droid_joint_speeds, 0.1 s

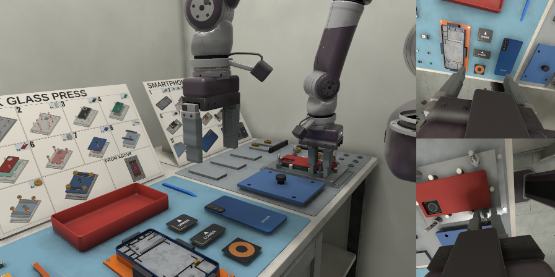R joints -33 14 54 96 -20 20 142, 316 -52 36, 1 -13 -99, -100 -2 -1, 25. L joints 21 17 10 119 0 32 -20, 369 308 174, 1 0 -100, 2 -100 0, 88. Torso joints 802. Base. Camera 38 686 322, 65 -72 -25, -75 -66 -4

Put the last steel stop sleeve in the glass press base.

[0.00, 0.00, 0.00, 0.00, 0.00, 0.00, 0.00, 0.73, 0.00, 0.00, 0.00, 0.00, 0.00, 0.00, 0.00, 0.06, 0.000, 0.000, 0.000, 0.00]
